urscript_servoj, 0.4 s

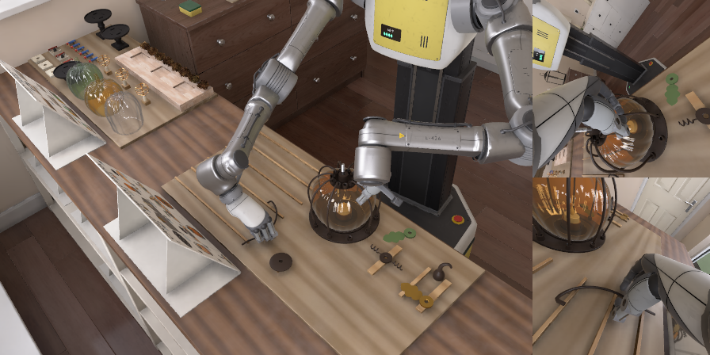R joints 60 13 -28 39 74 -79 -60, 735 -70 795, -16 2 -99, 14 99 0, 8, tips 17 33 122, 18 68 123, 7 47 80, -11 43 71. L joints 61 47 -54 96 113 -96 -124, 574 146 925, 11 -36 -93, 99 7 9, 0, tips 19 -43 122, 19 -59 123, 7 -47 70, -11 -40 65. Torso joints 738. Base. Camera 1386 620 1903, -51 -51 -69, -63 77 -10
servoj([1.0407, 0.2191, -0.4908, 0.6893, 1.2993, -1.3718, -1.0557]) # right
rq_move(235) # right
set_thumb([0.017, 0.033, 0.122]) # right
set_index([0.018, 0.068, 0.123]) # right
set_middle([0.007, 0.047, 0.080]) # right
set_ring([-0.011, 0.043, 0.071]) # right
servoj([1.0636, 0.8215, -0.9498, 1.6757, 1.9720, -1.6734, -2.1635]) # left
rq_move(255) # left
set_thumb([0.019, -0.043, 0.122]) # left
set_index([0.019, -0.059, 0.123]) # left
set_middle([0.007, -0.047, 0.070]) # left
set_ring([-0.011, -0.040, 0.065]) # left
set_torso([0.738])
set_base([0.000, 0.000, 0.0000])

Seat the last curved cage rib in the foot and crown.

servoj([1.0398, 0.2167, -0.4920, 0.6850, 1.2983, -1.3702, -1.0561]) # right
rq_move(255) # right
set_thumb([0.018, 0.041, 0.123]) # right
set_index([0.019, 0.061, 0.124]) # right
set_ring([-0.011, 0.044, 0.071]) # right
servoj([1.0641, 0.8233, -0.9484, 1.6764, 1.9737, -1.6750, -2.1637]) # left
set_thumb([0.019, -0.042, 0.122]) # left
set_index([0.019, -0.060, 0.123]) # left
set_ring([-0.011, -0.041, 0.065]) # left
set_base([0.000, 0.000, -0.0002])
